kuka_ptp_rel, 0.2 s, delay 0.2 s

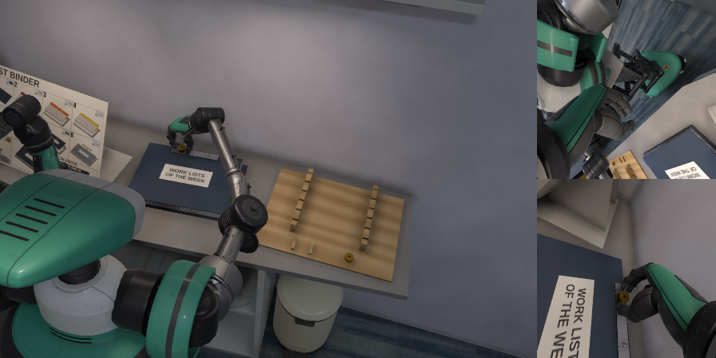R joints 83 9 -62 52 82 -65 -33, 649 42 916, 2 4 -100, 40 92 5, 28, tips 15 25 124, 24 69 125, 7 69 125, -10 40 66, -21 39 59. L joints 74 59 -27 130 131 -112 -110, 300 167 1099, 38 -43 -82, 91 2 41, 12, tips 15 -33 124, 21 -60 125, 4 -60 125, -12 -61 122, -27 -63 109. Torso joints 219. Base. Camera -311 -416 2050, 62 12 -77, 24 -97 5

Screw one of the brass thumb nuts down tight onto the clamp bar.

R: GRIP(19.2)
R: SET_thumb({thumb_x 0.1, thumb_y 3.9, thumb_z 0.0})
R: SET_index({index_x 0.0, index_y -5.2, index_z 0.0})
R: SET_middle({middle_x -1.0, middle_y -6.1, middle_z 0.0})
L: GRIP(11.7)
